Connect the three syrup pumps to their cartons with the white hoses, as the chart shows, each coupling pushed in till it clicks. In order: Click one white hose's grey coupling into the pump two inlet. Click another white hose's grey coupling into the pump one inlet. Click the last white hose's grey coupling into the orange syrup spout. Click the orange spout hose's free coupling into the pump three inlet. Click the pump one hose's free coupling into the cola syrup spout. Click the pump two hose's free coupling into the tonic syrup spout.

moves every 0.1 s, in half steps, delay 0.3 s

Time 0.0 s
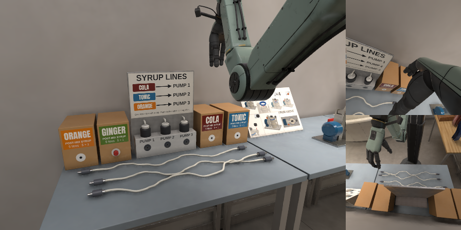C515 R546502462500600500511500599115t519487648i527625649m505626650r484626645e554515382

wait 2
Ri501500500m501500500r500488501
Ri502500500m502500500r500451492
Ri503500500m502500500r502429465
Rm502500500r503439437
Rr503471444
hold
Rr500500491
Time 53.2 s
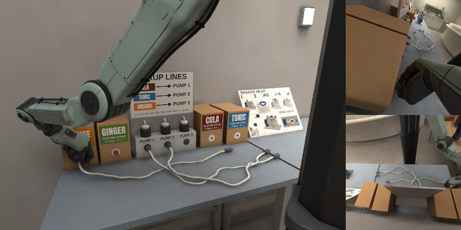C515 R404596431484595525598513515013t519541648i530572649m509574649r486551567e459523370

R484496523
R482496524
R480496524t506539480i497478491m499479490
R480496522
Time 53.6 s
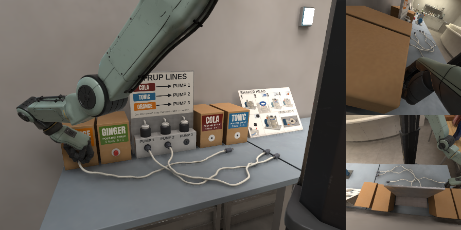C515 R403596433484596524598513514013t519542647i530573650m508574649r486551567e457520371

R480496522
R484496519
R493498511
R498498504
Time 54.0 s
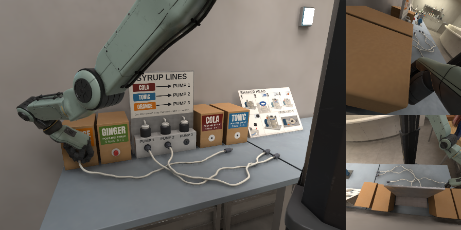C515 R403596434485596524598512514013t518543647i530574650m509575650r486551567e454517373

R502498496
R502500496
hold
hold
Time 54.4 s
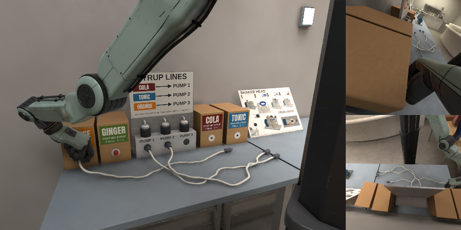C515 R403596433484596525598513514013t519542647i530573650m510575650r486551567e457520372

Rt503527489i498486495m498486494
R498500500t501507498i500497499m499497499
Rt500499500i500501500m500501500
R498500500
Ri499500500m501500500
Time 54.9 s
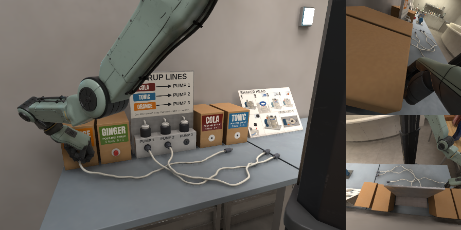C515 R403596433483595525598513515013t520542647i530573650m510574649r486551567e458521371

R500500502t500500499i499500500m500501500
Rt500497500i499503500m500503500
Rt500491500i500508499m500507499r500498504
R500492496504500504500t500490501i500509499m499508499r500497507
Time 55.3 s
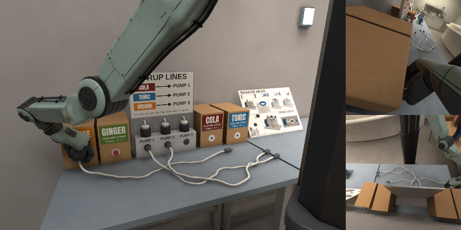C515 R403596433483595525598513515017t520540647i531575650m510577650r486551567e458521371

R505482490505502507500t500494501i501504500m499504500r500497508
R515476487509504511500m499500501r500499507
R525470490511506513500m499497501r500500505
R547474493509510511500i500499500r500500504
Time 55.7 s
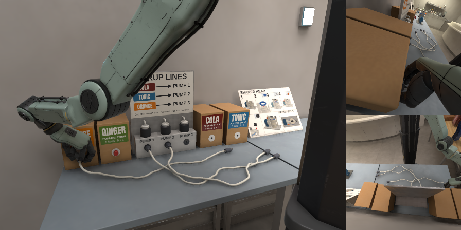C515 R403595433482595526598515515031t520533648i530582649m510583649r487549571e459523370

R565480494505512511500r500500502
R579486494505516511500
R593488493507520513500
R603492494509520513500
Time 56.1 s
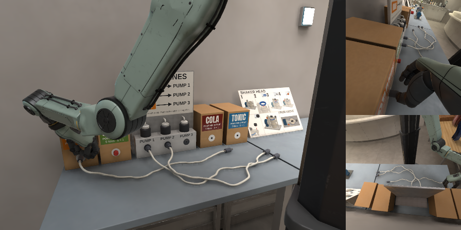C515 R409589431475591533597522512032t519531648i531582650m508582650r487548578e469533365

R607492492509522513500
R607494492509524511500
R609496495509524509500
R607498494509524507500
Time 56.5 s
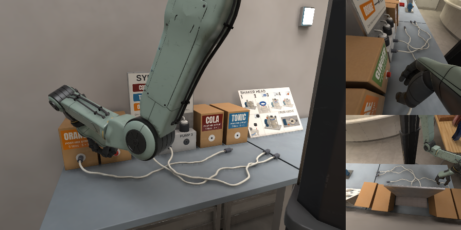C515 R431585430471586542594533499032t519531648i531582650m508582650r487548579e487543359

R605500492508522503500
R605504492506522501500
R605504494506522499500
R605504494504522496500
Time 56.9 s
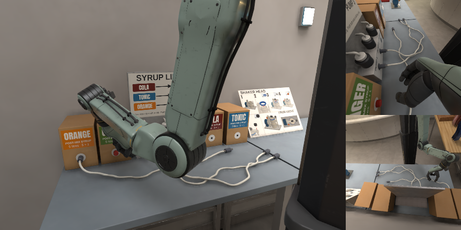C515 R454584430472581552590541485032t519531648i531582650m508582650r487548579e505550351

R605504494503522494500
R603502494501522494500
R603502496501520492500
R603502496499520492500
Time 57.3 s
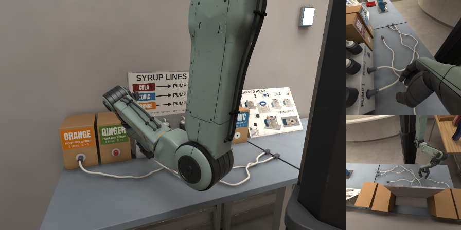C515 R478585429481579559587541472032t519531648i531582650m508582650r487548579e517552343

R603502496497520492500
R603502496495520489500
R603502496493520489500
R603502498491520491500
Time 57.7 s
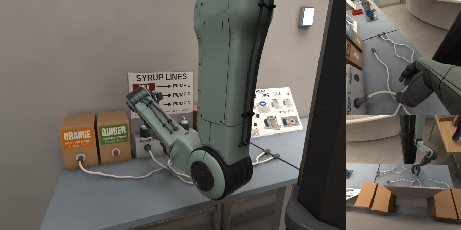C515 R501585428494580560584537460032t519531648i531582650m508582650r487548579e524552336

R603502498491518493500
R603502498489518493500
R605500498487518493500
R605500498486518495500
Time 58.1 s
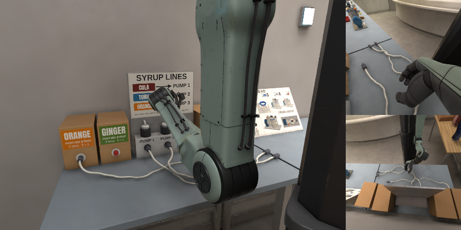C515 R522585428505583556580531448032t519531648i531582650m508582650r487548579e525552333

R605502498488518497500
R605502498488520499500
R604500500486518499500
R606502500486518499500
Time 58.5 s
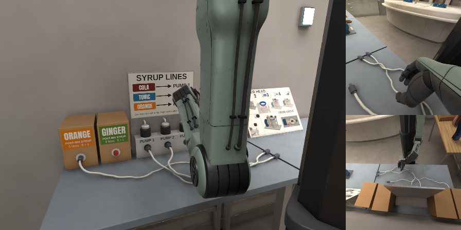C515 R548586427515588546572522434032t519531648i531582650m508582650r487548579e523552335

R606502500488518501500
R607500498490518501500
R609500499490520501500
R607500498492520501500
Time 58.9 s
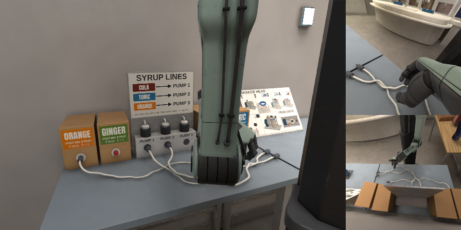C515 R571587426519592535562516423032t519531648i531582650m508582650r487548579e524552344

R607498498496520498500
R605498498498518496500
R601500498498518496500
R585500498500516496500
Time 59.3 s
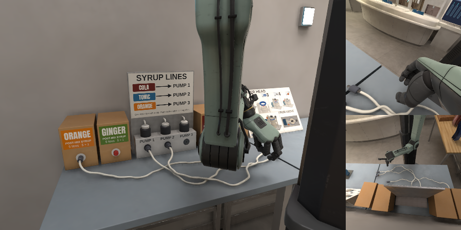C515 R595587426522594526550512414032t519531648i531582650m508582650r487548579e530550356

R564498498500512496500
R540498498500508498500
R518498500
hold
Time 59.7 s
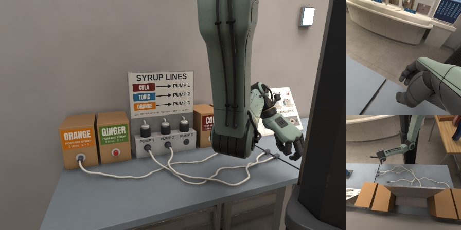C515 R615587425526594523539511409032t519531648i531582650m508582650r487548579e539547366

hold
hold
hold
B501500503
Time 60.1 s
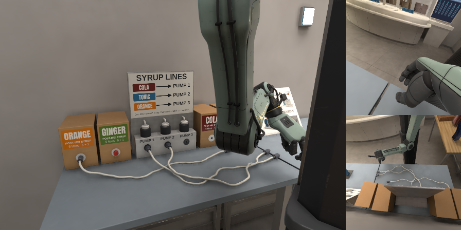C515 R619587425527594522537511408032t519531648i531582650m508582650r487548579e542546368

B505500513
B510500527
R496500504 B514500537
B517501543
B518501548
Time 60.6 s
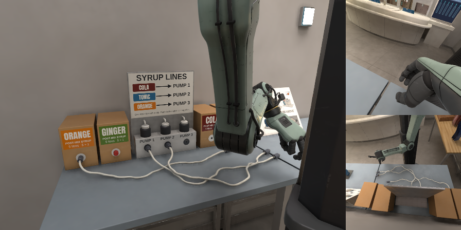C515 R618587426527594523538511408032t519531648i531582650m508582650r487548579e541546368

B518501548
B517500545
B514500538
B510500529
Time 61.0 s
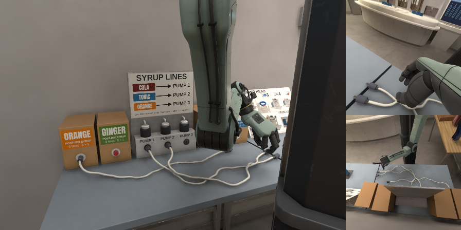C515 R594587442523594527552511415032t519531648i531582650m508582650r487548579e528546373

B506500518
R504500498
hold
hold
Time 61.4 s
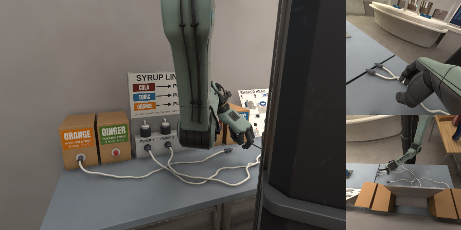C515 R576587451521593529561511422032t519531648i531582650m508582650r487548579e517546375

hold
hold
hold
hold
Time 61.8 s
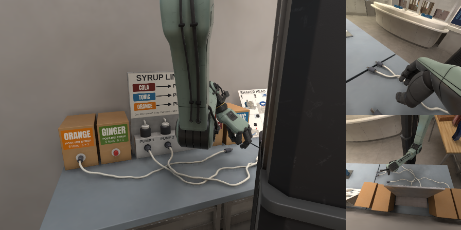C515 R574587452520594529562511423032t519531648i531582650m508582650r487548579e517546375

hold
R481492510500494498500
R455488524498486498500
R432498538496480496500
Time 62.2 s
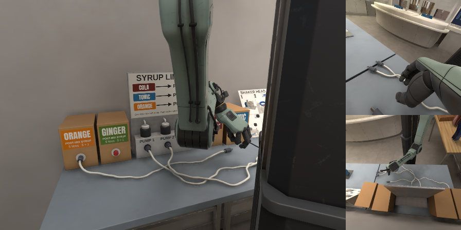C515 R573587452520593530563511423032t519531648i531582650m508582650r487548579e516546375

R421516547495476491500
R427538543489476487500
R445550533487478487500
R464548521489482489500
